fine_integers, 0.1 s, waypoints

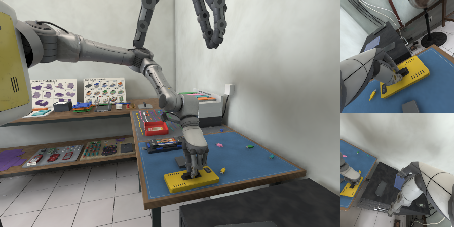R 514 -68 408, 0 0 -100, 100 0 0, 104, tips 9 -10 133, 25 112 135, 7 113 135, -11 113 131. L 575 128 30, -6 -5 -100, -26 96 -4, 0, tips 17 -43 134, 17 -69 135, 7 -47 77, -11 -44 68. Base. Camera 491 -381 364, 4 97 -25, 100 -4 -2
51445,-6845,40803,22211,22217,-45,10370,876,-996,13308,2490,11223,13492,654,11267,13535,-1139,11307,13135,57466,12779,3025,4015,-30497,719,0,1741,-4344,13372,1679,-6877,13501,708,-4716,7658,-1070,-4381,6806,0,0,0

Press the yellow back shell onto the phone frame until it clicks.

51456,-6868,40799,22208,22214,-27,10370,877,-993,13308,2491,11221,13493,655,11266,13535,-1140,11305,13136,57503,12810,3131,3981,-30490,660,0,2106,-7862,11428,2318,-3301,11722,712,-4722,7264,-1070,-4384,6405,60,-61,2
